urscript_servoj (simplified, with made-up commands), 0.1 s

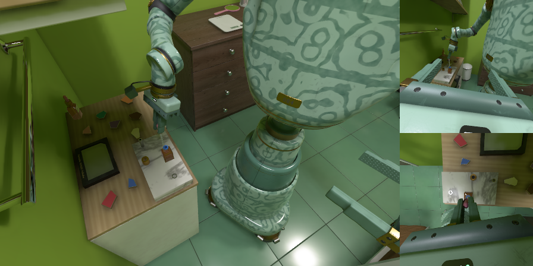R joints 4 55 -32 128 61 -100 90, 334 -297 207, 28 -5 -96, -19 -98 0, 11. L joints 19 55 -34 105 -65 88 -126, 316 159 381, -27 -96 -7, -95 28 -12, 110. Torso joints 431. Base. Camera 584 51 676, -51 -38 -77, -60 80 -1
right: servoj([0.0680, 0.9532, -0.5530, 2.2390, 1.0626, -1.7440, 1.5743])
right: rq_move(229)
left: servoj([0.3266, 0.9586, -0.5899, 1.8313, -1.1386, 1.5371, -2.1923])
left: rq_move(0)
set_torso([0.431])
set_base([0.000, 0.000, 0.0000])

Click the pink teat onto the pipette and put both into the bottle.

right: servoj([0.0512, 0.9490, -0.5592, 2.2383, 1.0362, -1.7291, 1.5733])
right: rq_move(252)
